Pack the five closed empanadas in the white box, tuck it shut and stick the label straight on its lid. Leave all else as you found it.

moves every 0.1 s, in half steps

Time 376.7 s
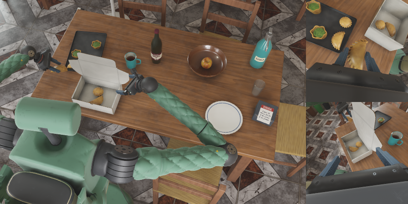C559 R455878503434561543554500584110e585875400 L347923561564577506509500400050e235870452

L529498416500482500500
L568502439499482498500
L595504453497482499500
L613502467498482501500
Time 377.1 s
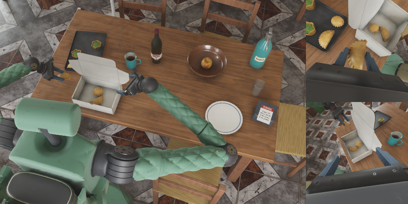C559 R456878503434561543554500584110e585875400 L358923544563576515524500403050e233868449

L624500472500482500500
L629502474502482499500
L630502476500482500500
L632500475500480500500
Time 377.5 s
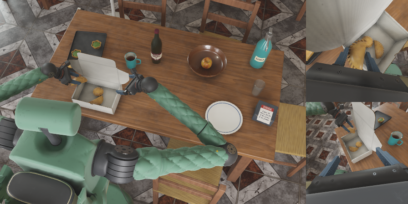C559 R455878503434561543554500584110e585875401 L383924539560577523536500407050e246887456

L630502476500480500500
L634502474502480499500
L630502476502482499500
L629502474500482500500
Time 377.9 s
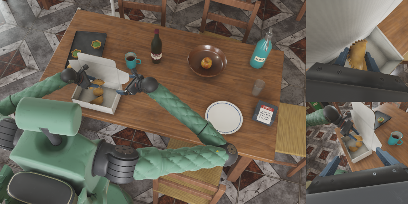C559 R456878503434561543554500584110e585875401 L411925535556576531549500413050e269908462

L621502476500482500500
L578500483500488500500
L530498493
hold
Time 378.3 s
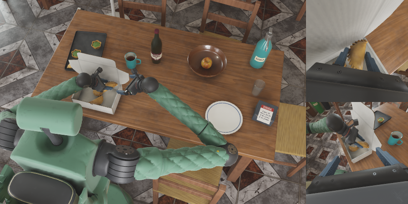C559 R456878503433561543554500584110e585875401 L428926532553577536556500417050e287919466

hold
hold
hold
hold
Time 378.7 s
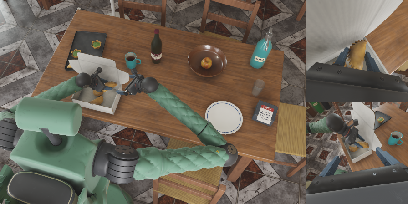C559 R456878503433561543554500584110e585875400 L427926532554576536556500417050e286919466

hold
L497530499
L496564500
L495584498
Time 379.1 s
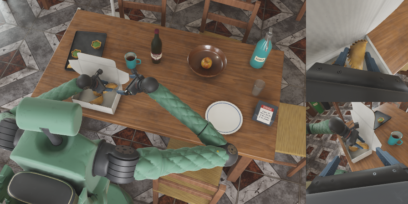C559 R456878503433561543554500584110e585875400 L427932532553577536556500417050e286920463

L495578498
L495562498
L497542499
L497528499
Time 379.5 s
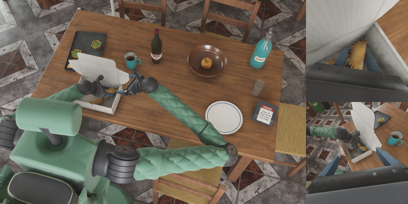C559 R456878503433561543554500584110e585875400 L427946532554576536556500417050e285923458

L497522499503500501509
L497512499
L499502498500500500500
hold
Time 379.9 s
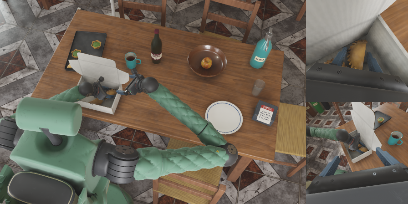C559 R456878503433561543554500584110e585875400 L427950532553576536556501417059e285924457

hold
hold
L499472498
L498444496
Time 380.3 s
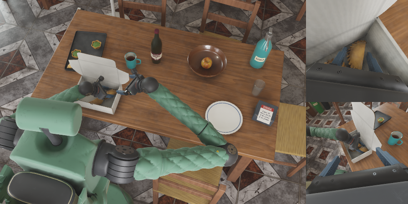C559 R456878503433561543554500584110e585875400 L427946532553576536556500417059e285924457

L495412498
L487402500
L457414507498506505500
L423446510495510509500
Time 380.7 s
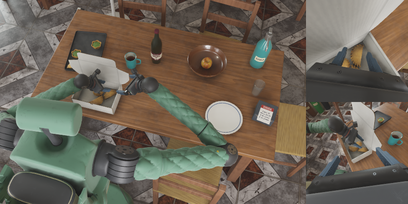C559 R456878503433561543554500584110e585875400 L421929533552578534554501416059e283918463

L390468516494514512500
L375484517494516512500
L368488520495516513500
L371490517493516514500
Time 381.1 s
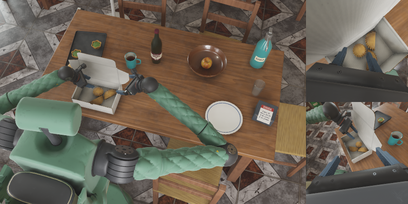C559 R456878503434561543554500584110e585875400 L396926537548584526545502410059e262901463

L369490518493516514500
L368490520493516514503
L368492520493516514500
L375490521493516514500
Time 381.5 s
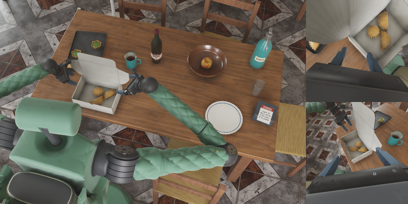C559 R456878503434561543554500584110e585875400 L369925541542589517534502406062e245882459

L384490526493516514500
L395490534493516514500
L424492549493516514500
L449492570496516515500
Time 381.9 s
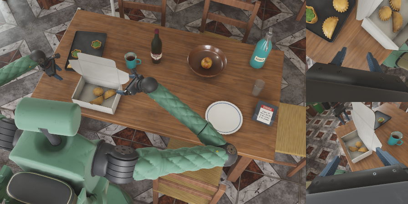C559 R455878503434561543554500584110e585875400 L351923548536593509524500403062e238870458

L492502590496516515500
L523512604497516517500
L545524609499516516500
L553534608499516516500
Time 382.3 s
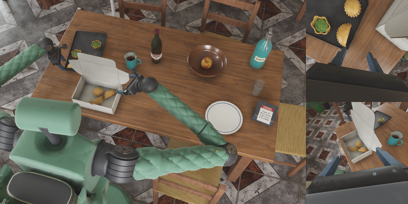C559 R455878503434561543554500584110e585875401 L352926569527596503512500401062e253879473

L555544602501516515500
L555544593501516515500
L535528556503510512500
L517508521
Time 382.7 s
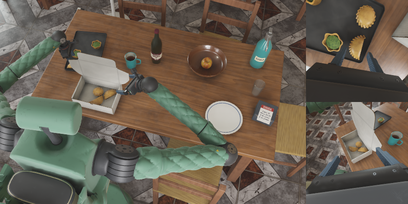C559 R456878503433561543554500584110e585875401 L362935587517598500502499400062e272884488

hold
hold
hold
L502498499
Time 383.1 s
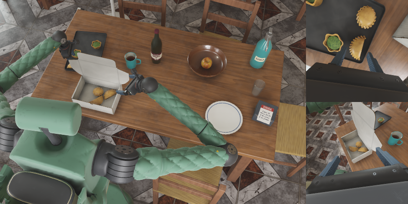C559 R456878503434561543554500584110e585874400 L362935587517598501502501400062e272885489

hold
hold
hold
hold
L499530498500498500500
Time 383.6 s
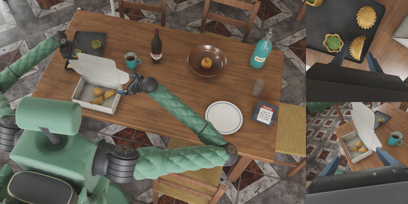C559 R456878503434561543554500584110e585875400 L362935587517598501502501400062e272885489

L500562500497496499500
L502568499
L500544500
L498532496
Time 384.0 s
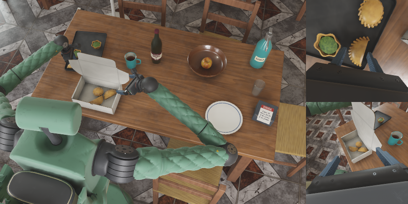C559 R456878503434561543554500584110e585875400 L362947588518598500504499400062e274888488

L500522496
L501510497
hold
hold
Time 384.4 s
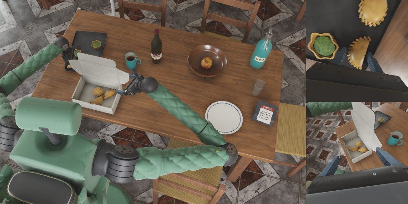C559 R456878503434561543554500584110e585874400 L362951587518598500504499400062e275889487

L502498499500500500497
hold
hold
L499496498501500502497
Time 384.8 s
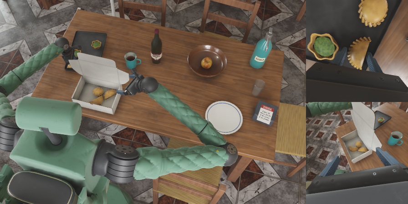C559 R456878503434561543554500584110e585875400 L362951588518598500504499400056e275890487

hold
L499496498502500499497
hold
L499496498500500500497
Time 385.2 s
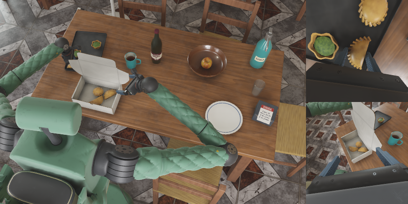C559 R456878503434561543554500584110e585875400 L362951588518598501504500400053e275890487

L501496497
L501496497500500500497
hold
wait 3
L500470500
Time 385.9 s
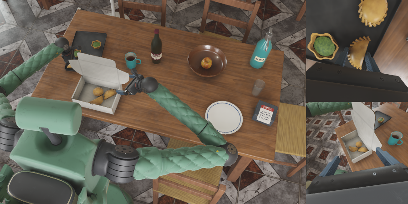C559 R456878503434561543554500584110e585875400 L362951587518598500504500400051e275890487

L499442498e505492511
L490414489
L481406474500498500500
L458400453500496500500
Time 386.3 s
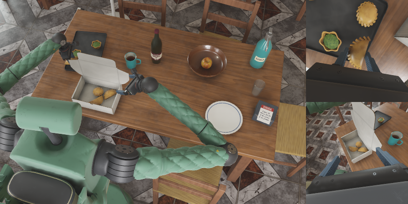C559 R456878503433561543554500584110e585875400 L360936586517598501504500400051e270885487

L442408434500494500500
L435412423500494500500
L436416415500494500500
L442434406497494499500
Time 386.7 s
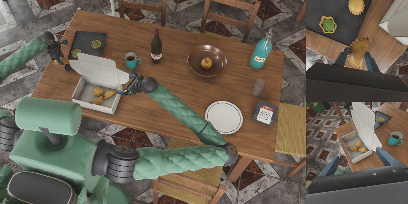C559 R455878503434561543554500584110e585875400 L350920573517598502508501400051e253874477

L452454399497494499500
L476478394498494501500
L506498395498494501500
L547516407497494499500
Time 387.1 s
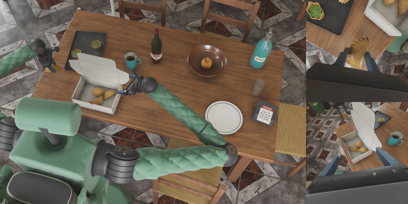C559 R455878503434561543554500584110e585875400 L343913550517599503513500401051e240864465

L575524425499494498500
L600530435500494500500
L612530442500494500500
L617530449498494501500e577590541
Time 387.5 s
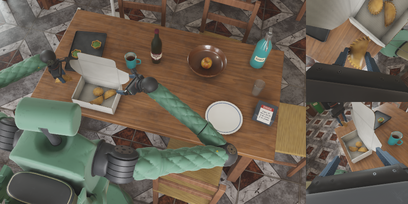C559 R456878503434561543554500584110e585875401 L358918538517598503516500401051e246874467

L620530450498494501500
L622530449500494500500
L613528453502494499500
L575520467
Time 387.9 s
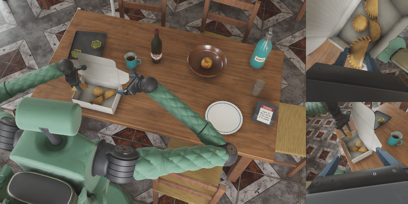C559 R456878503434561543554500584110e585875401 L386926527517599504521500402051e262890475

hold
L499496498
L496496497
hold
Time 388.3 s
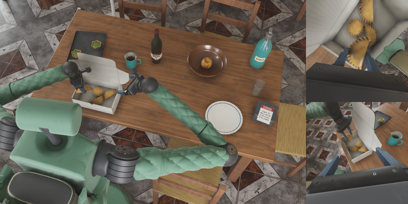C559 R456878503433561543554500584110e585875400 L390927526517599504522500402051e265893476

hold
hold
hold
L499532498
L499566498
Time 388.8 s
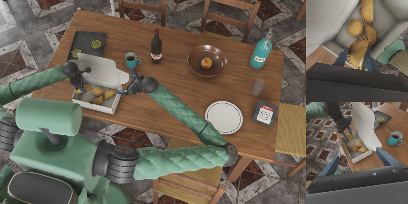C559 R456878503433561543554500584110e585875401 L390929526517598504522500402051e265893475

L498584496
L496578497
L497562499
L499542498
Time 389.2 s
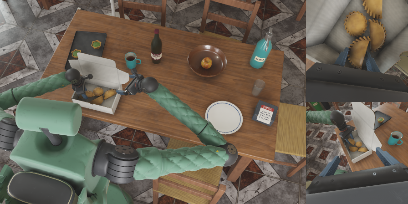C559 R456878503434561543554500584110e585875401 L389945525517598504522500402051e265898471

L499530498
L501524497500500500509
L499512498
hold
